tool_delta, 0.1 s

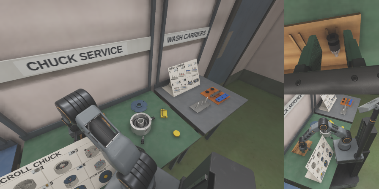R -412 715 393, 1 100 0, -85 1 -52, 38. Base. Head -59 41. Camera 765, 0 65 76, 100 0 0

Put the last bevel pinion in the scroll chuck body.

R497501520500500500500 B500500500
